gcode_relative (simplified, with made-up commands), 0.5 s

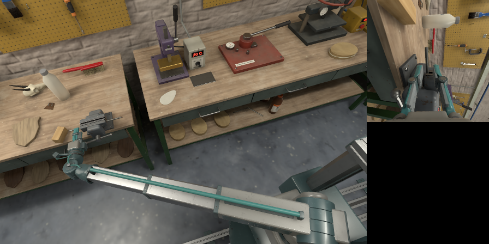R 857 -726 91, -2 -99 -16, 0 -16 99, 22. Base. Camera 435 -33 991, -11 -53 -84, -95 30 -6

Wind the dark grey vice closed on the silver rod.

G91 G1 X1.4 Y99.0 Z35.7 A13.0 B0.0 C0.2 S70.0
